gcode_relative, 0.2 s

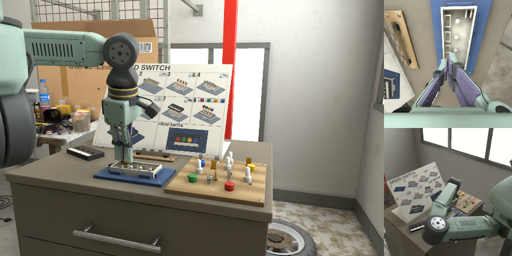R 583 84 36, 15 14 -98, -97 -17 -18, 1. Base. Camera 81 -338 246, 88 42 -22, 44 -90 1

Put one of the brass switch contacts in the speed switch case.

G91 G1 X2.4 Y2.2 Z-1.2 A-3.8 B4.4 C-0.1 S0.0
